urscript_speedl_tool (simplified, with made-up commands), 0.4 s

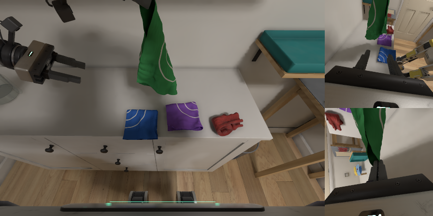R -41 100 359, 63 57 53, -65 1 76, 2. L -255 267 326, 89 44 9, 6 9 -99, 50. Base. Head 0 54. Camera 1286, 0 81 58, 100 0 0

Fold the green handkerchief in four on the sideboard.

right: speedl(in_tool([0.000, 0.000, 0.000, 0.00, 0.00, 0.00]), a=5)
right: rq_move(255)
left: speedl(in_tool([0.012, 0.004, 0.076, -0.07, 0.45, -0.10]), a=5)
left: rq_move(139)
set_base([0.000, 0.000, 0.000])
set_head([0.00, 0.00])
